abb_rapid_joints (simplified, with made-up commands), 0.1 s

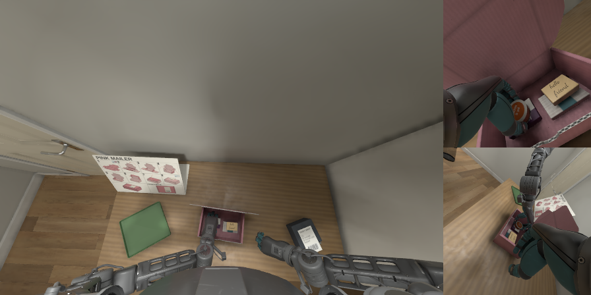R joints 18 79 -111 136 -33 -30 36, 60 -203 174, 12 -10 -99, 19 98 -8, 25, tips 15 27 124, 20 67 125, 4 67 125, -13 68 122. L joints -13 29 -77 99 -48 -63 92, 124 42 39, 1 0 -100, -99 13 -1, 45, tips 15 -17 124, 21 -77 125, 4 -77 125, -12 -71 121. Torso joints 712. Base. Head 0 69. Camera 216 0 950, 36 0 -93, 0 -100 0
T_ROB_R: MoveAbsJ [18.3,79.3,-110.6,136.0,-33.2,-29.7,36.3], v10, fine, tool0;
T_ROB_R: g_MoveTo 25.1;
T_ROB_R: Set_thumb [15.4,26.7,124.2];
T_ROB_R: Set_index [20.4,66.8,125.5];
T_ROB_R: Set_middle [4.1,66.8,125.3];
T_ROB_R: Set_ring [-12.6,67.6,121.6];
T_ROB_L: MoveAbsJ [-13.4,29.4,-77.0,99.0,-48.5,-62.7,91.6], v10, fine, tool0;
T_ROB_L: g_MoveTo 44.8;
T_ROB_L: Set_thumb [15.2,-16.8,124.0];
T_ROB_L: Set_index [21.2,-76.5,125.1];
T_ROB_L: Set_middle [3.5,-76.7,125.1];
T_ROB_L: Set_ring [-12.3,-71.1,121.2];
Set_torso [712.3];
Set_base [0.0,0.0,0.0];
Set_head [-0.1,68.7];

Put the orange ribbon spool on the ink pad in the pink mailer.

T_ROB_R: g_MoveTo 42.7;
T_ROB_R: Set_thumb [15.4,17.7,124.2];
T_ROB_R: Set_index [21.4,75.8,125.5];
T_ROB_R: Set_middle [4.1,75.8,125.3];
T_ROB_R: Set_ring [-12.6,76.6,121.6];
T_ROB_L: MoveAbsJ [-13.5,29.4,-77.1,98.6,-48.7,-62.4,92.0], v20, fine, tool0;
T_ROB_L: g_MoveTo 31.3;
T_ROB_L: Set_thumb [16.2,-16.8,124.0];
T_ROB_L: Set_index [21.2,-75.5,125.1];
T_ROB_L: Set_middle [3.5,-75.7,125.1];
T_ROB_L: Set_ring [-12.3,-71.5,121.3];
Set_base [0.0,0.2,0.0];
Set_head [0.0,68.7];
